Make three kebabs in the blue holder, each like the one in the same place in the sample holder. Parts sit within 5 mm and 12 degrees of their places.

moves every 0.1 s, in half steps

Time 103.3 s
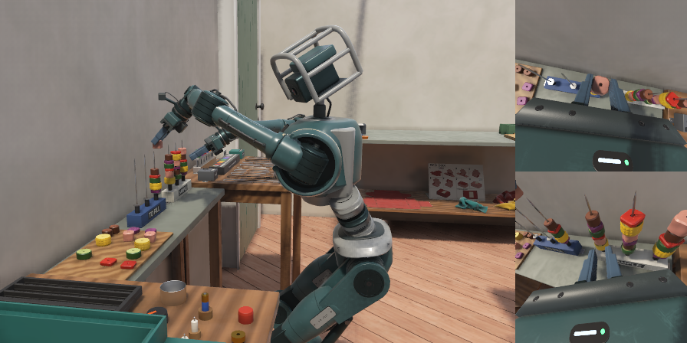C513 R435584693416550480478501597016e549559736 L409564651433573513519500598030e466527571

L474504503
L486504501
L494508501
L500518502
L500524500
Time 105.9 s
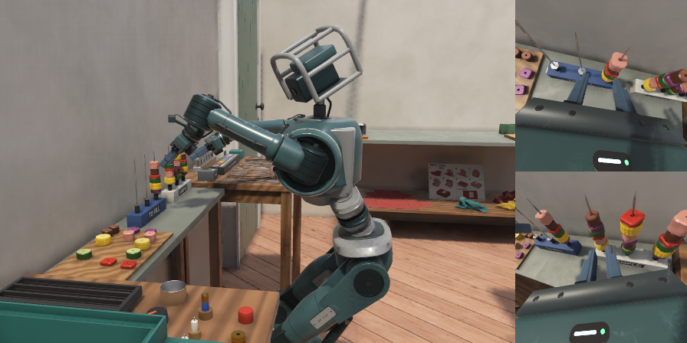C513 R435584693416550480478501597016e549559736 L419582640433573514519499598044e462529560

L473528395
L466532386
L464532384
L464534384e505516396
L462532385e513516399
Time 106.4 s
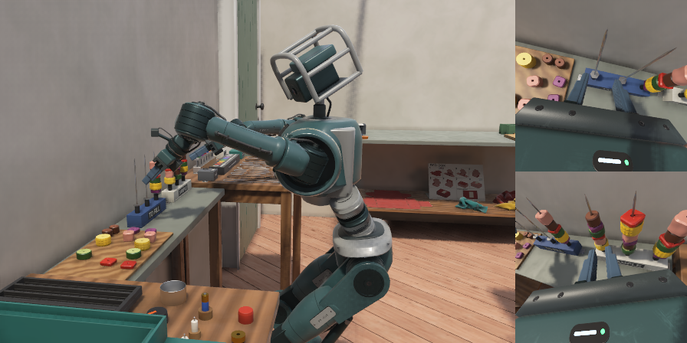C513 R435584693416550480478501597016e549559736 L410591610433573514519499598044e460533533

L462532387e518520403
L460534385e524524406
L458536387
L457536389
L457536389
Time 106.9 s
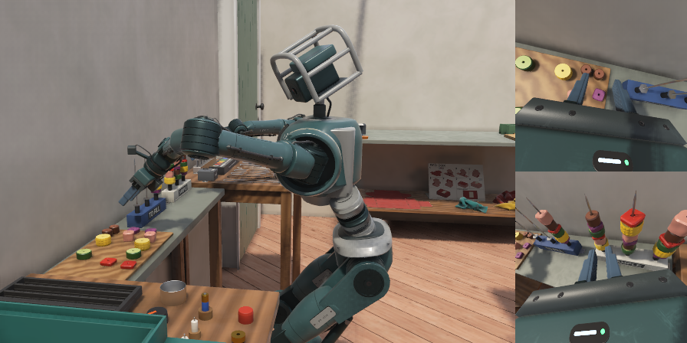C513 R435584693416550480478501597016e549559736 L399600581433573514519499598044e466540509

L457536389e535528433
L455536389e534524443
L455534389e533524449
L459534391e531524457
L461534395e528526463
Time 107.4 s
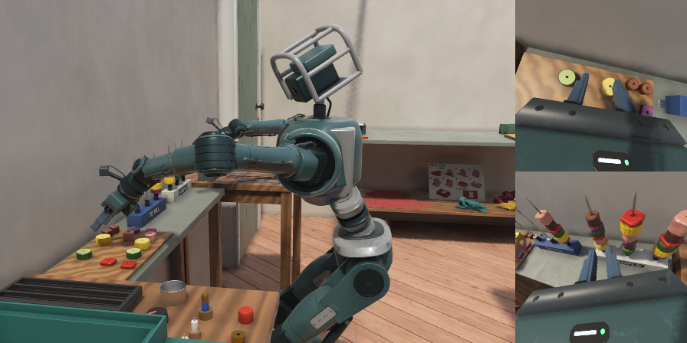C513 R435584693416550480478501597016e549559736 L388609553433573514519499598044e475547494

L467528412e521518474
L473520433
L483512456500500500500
L489510473
L494506485
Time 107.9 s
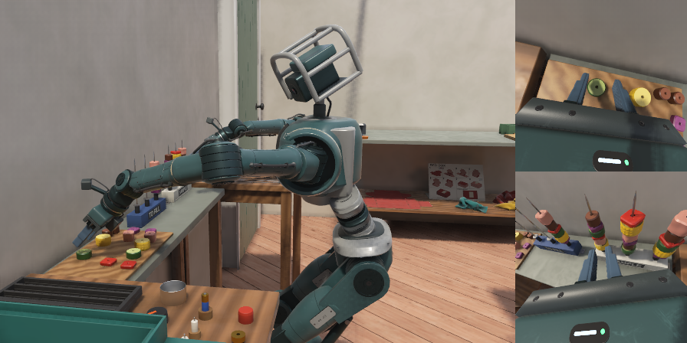C513 R435584693416550480478501597016e549559736 L382613539433573514519499598044e478550490

L499502494
hold
hold
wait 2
L500518500
L500536500
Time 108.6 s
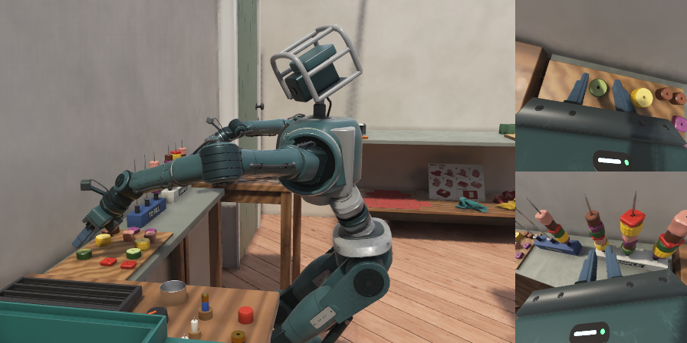C513 R435584693416550480478501597016e549559736 L382614538433573513519500598044e478551490

L498544500
L498534500
L500520500
hold
hold
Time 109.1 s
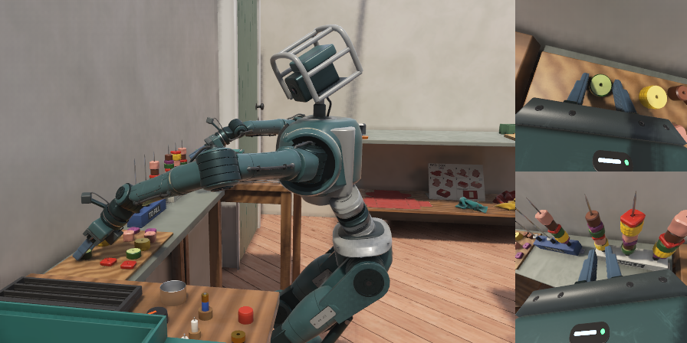C513 R435584693416550480478501597016e549559736 L382622538433573514519499598044e477554491

hold
L500500500500500500497
hold
L500500500500500500497
hold
L500500500500500500497
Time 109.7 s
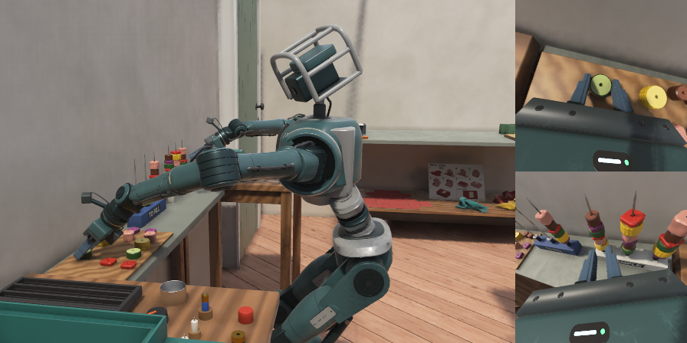C513 R435584693416550480478501597016e549559736 L382622539433573514519499598038e477554491

hold
hold
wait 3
L500478500
L502456502
L508438517e508472497
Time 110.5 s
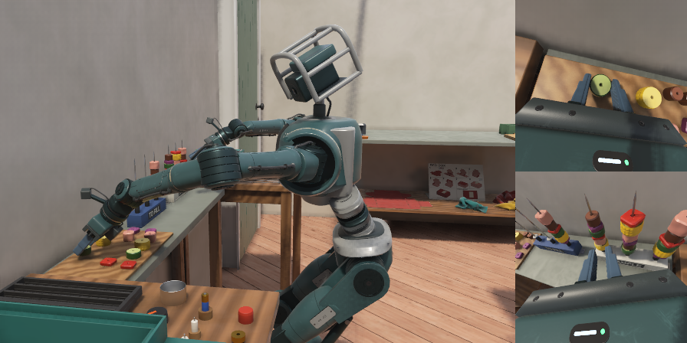C513 R435584693416550480478501597016e549559736 L382617539433573514519499598037e478553490

L515438534
L524442563
L531448584
L536450596e479470530
L538450600e476464538
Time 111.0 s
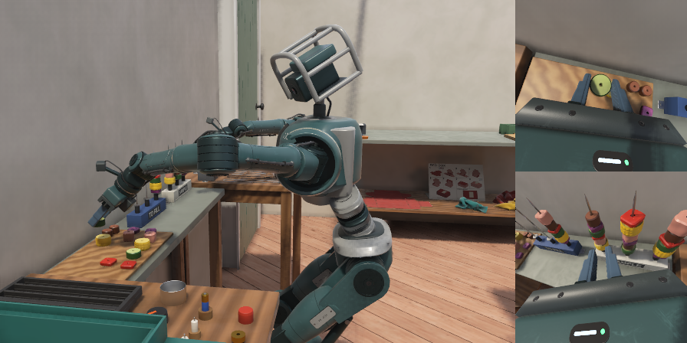C513 R435584693416550480478501597016e549559736 L389603555433573514519499598037e476545494

L540452601e473464543
L540452601e473464549
L540450601e472462555
L538450600e474464560
L538450599e477460566
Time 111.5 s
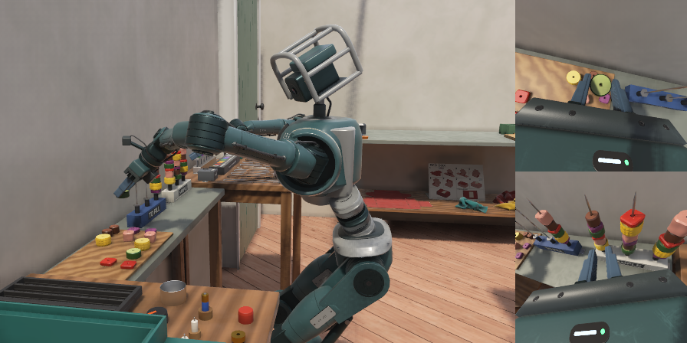C513 R435584693416550480478501597016e549559736 L399590581433573513519499598037e469536507

L538452600
L536450602
L534452600
L532450602e489464585
L530450602e495464588
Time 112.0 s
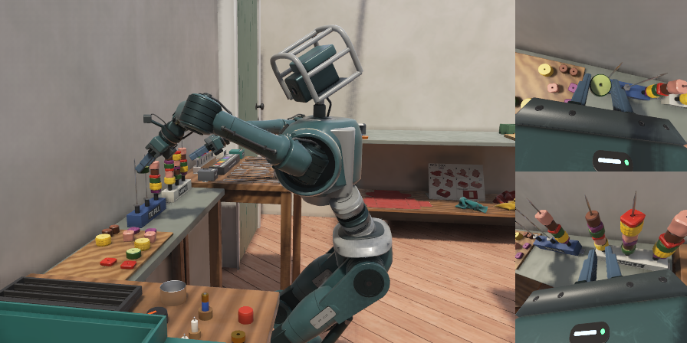C513 R435584693416550480478501597016e549559736 L409577607433573513519499598037e464526528

L526452599e499470586
L523458589e504478581
L517466568
L513476548
L507486531
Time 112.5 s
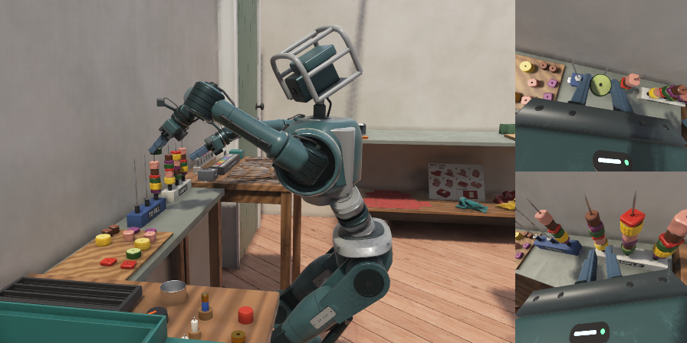C513 R435584693416550480478501597016e549559736 L414567628433573513519500598037e465521546

L502492518
L501496508
hold
hold
hold
hold
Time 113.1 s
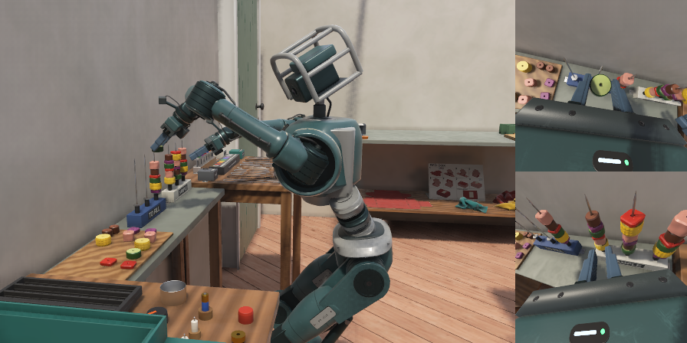C513 R435584693416550480478501597016e549559736 L415566630433573513519499598037e465521549

L484500502
L469502505
L457506508
L455506509
L461504508502502500500
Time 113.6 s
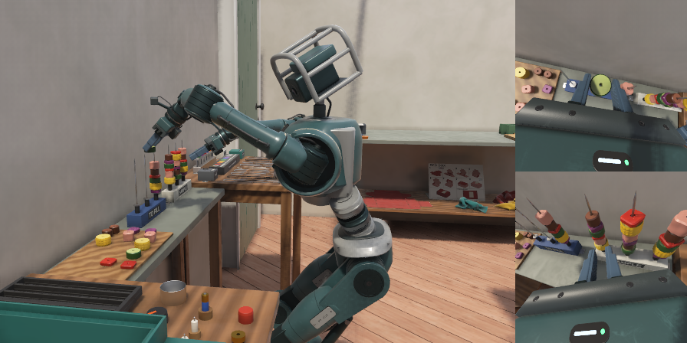C513 R435584693416550480478501597016e549559736 L407567632433573513519500598037e464523552

L473502505
L486504501
L496510502
L500518500
L500524500
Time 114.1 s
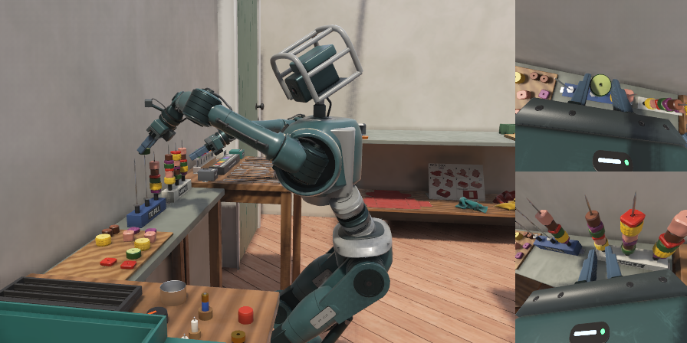C513 R435584693416550480478501597016e549559736 L403569632433573514520499598037e463526553

L500536500
L500550500
L500570500
L500586498
L500594498e487530509
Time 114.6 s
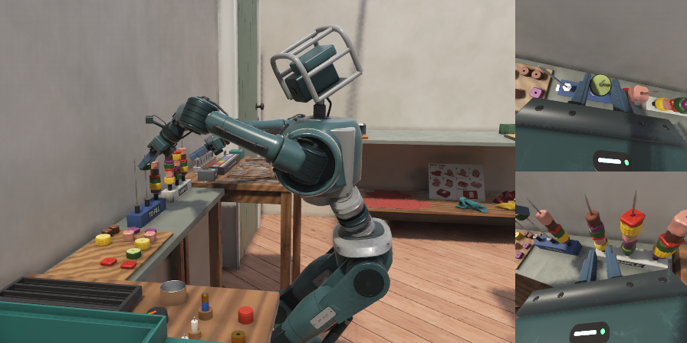C513 R435584693416550480478501597016e549559736 L403584632433573515520499598037e460532552

L500592500e489530511
L500584500e487538511
L500574500500500500500e487540509
L500552500e493524509
L500534500e495516508
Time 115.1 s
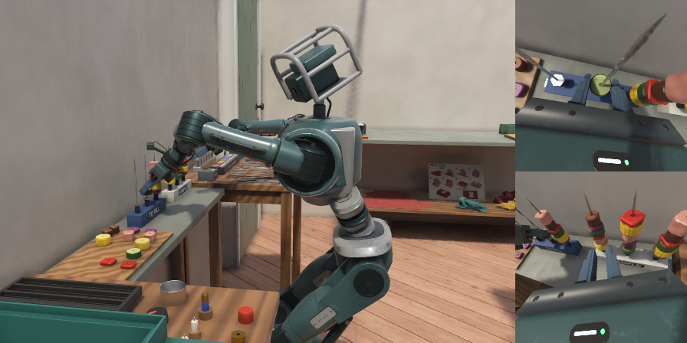C513 R435584693416550480478501597016e549559736 L404604632433573514520499598037e457540555

L500516500
hold
hold
hold
L500500500498498500509
hold
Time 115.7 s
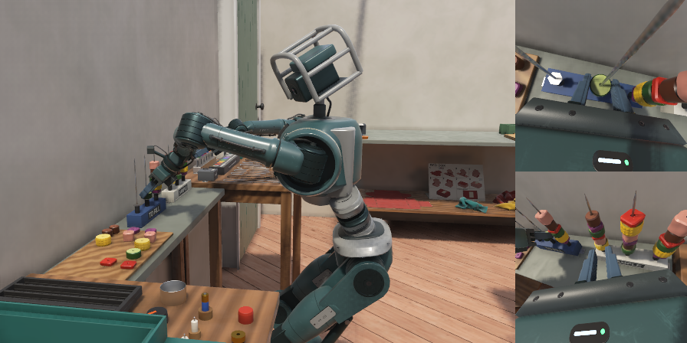C513 R435584693416550480478501597016e549559736 L404607632433573514519499598041e457541555

L502500500500500500500
L500500500
L512498497
L535496494
L558492484
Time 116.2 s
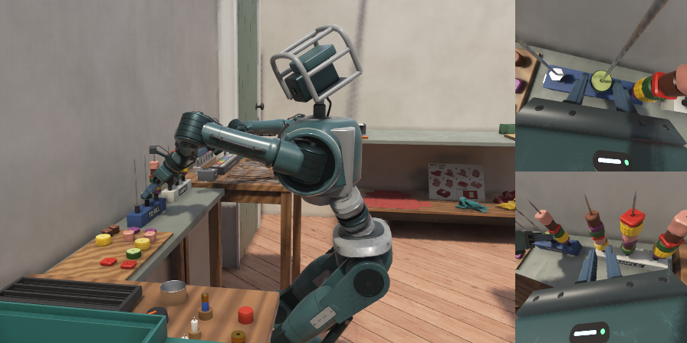C513 R435584693416550480478501597016e549559736 L407606632433573514519499598046e457540554

L567492471500496502500
L556496448500486502500
L531504417500472500500e504484458
L506510388500460498500e505486450
L495514371500454498500
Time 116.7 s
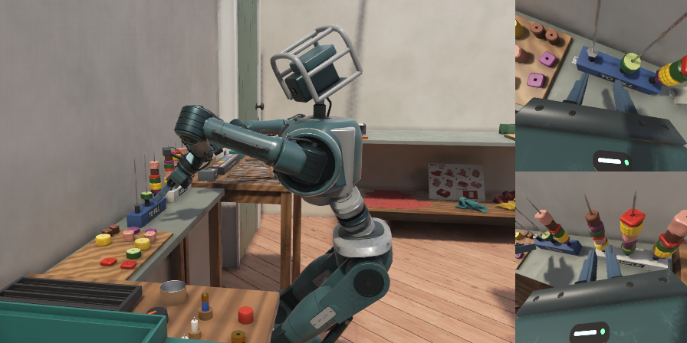C513 R435584693416550480478501597016e549559736 L418606614431573502502499600046e458535544

L490514370500454498500
L482514369498452498500
L462514385498450498500e504506460
L435512413500450500500
L412510438500452500500
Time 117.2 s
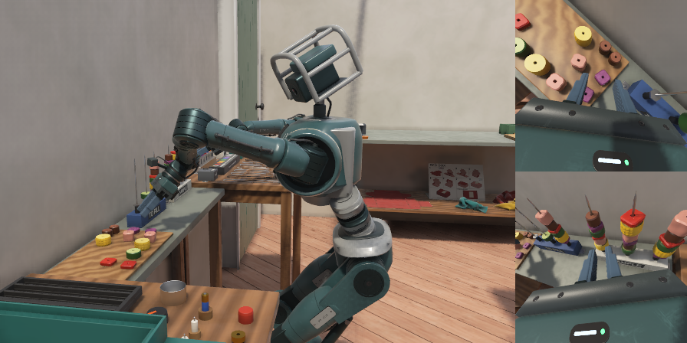C513 R435584693416550480478501597016e549559736 L409609584437573474460499592046e459537532

L402512456500456498500
L409514470500464498500
L430514481500472500500
L453512487500482502500
L471508493500488502500
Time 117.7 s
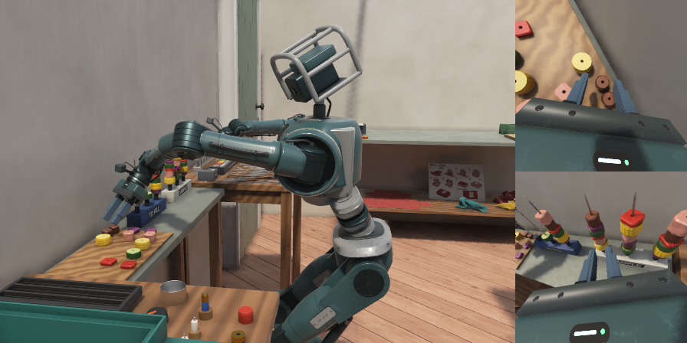C513 R435584693416550480478501597016e549559736 L388613576449574456434499575046e455546541

L482504496500494500500
hold
hold
hold
hold
hold
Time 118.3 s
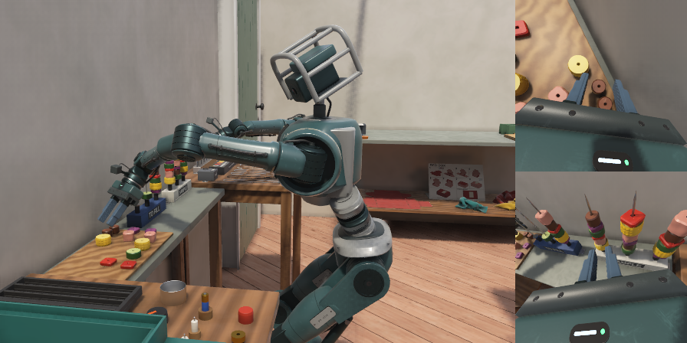C513 R435584693416550480478501597016e549559736 L386613576450574455432499573046e455547543

L500500500500500500497
hold
L500500500500500500497
hold
L500500500500500500497
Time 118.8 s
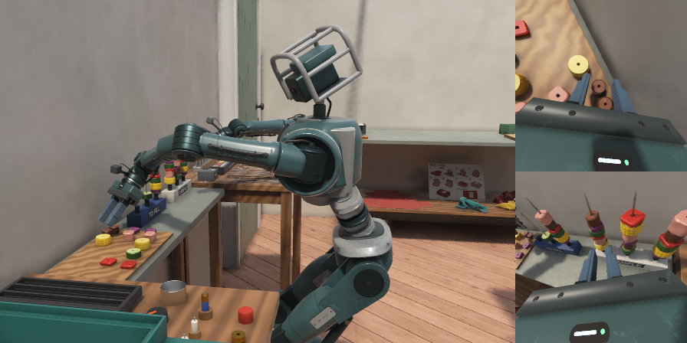C513 R435584693416550480478501597016e549559736 L386613576450574455432499573037e455547543

hold
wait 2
L500508500
L498524500498500502500
L496534498
L498532500
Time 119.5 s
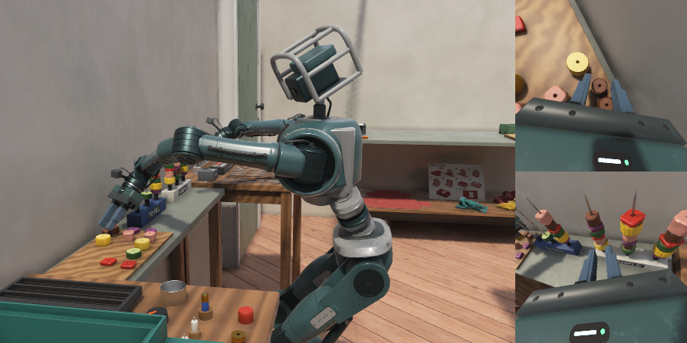C513 R435584693416550480478501597016e549559736 L386618576450573454432500573037e454550544

L500522500
hold
hold
hold
L500500500500500500497
